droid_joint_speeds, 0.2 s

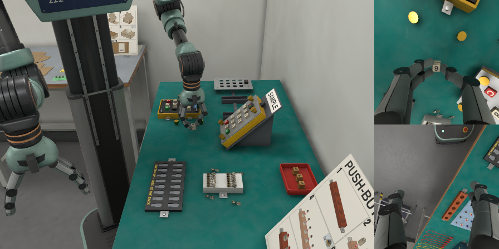R joints 14 -7 100 -7 -114 -91, 476 -204 202, 0 0 -100, 0 100 0, 126, tips 0 -75 146, 12 74 147, -12 74 147. L joints -49 17 121 12 -71 -92, 143 292 49, 0 0 -100, 19 98 0, 10, tips 0 14 146, 12 -13 146, -12 -13 147. Torso joints 889. Base. Camera 1049 -125 679, -77 34 -54, 42 91 -4

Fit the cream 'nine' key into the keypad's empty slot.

[0.00, 0.00, 0.00, 0.00, 0.00, 0.00, 0.00, 0.000, 0.000, 0.000, 0.000, 0.000, 0.000, 0.000, 0.000, 0.000, -0.08, 0.08, 0.20, -0.01, -0.10, 1.88, 1.00, 0.000, 0.000, 0.000, 0.000, 0.000, 0.000, 0.000, 0.000, 0.000, 0.000, 0.000, 0.000, 0.00]
